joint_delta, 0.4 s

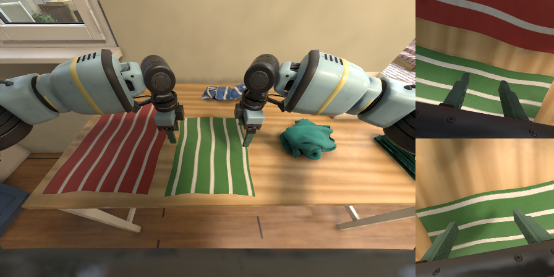R joints 122 30 -89 94 90 -90 -26, 541 -127 886, 1 1 -100, -100 0 -1, 92. L joints 123 29 -92 94 92 -89 -25, 535 118 885, 0 0 -100, 100 0 0, 49. Torso joints 353. Base. Head 0 50. Camera 209 0 1249, 64 0 -77, 0 -100 0

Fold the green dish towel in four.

R476511492508478519498476 L476495491501478519505500 B500500500 E500500
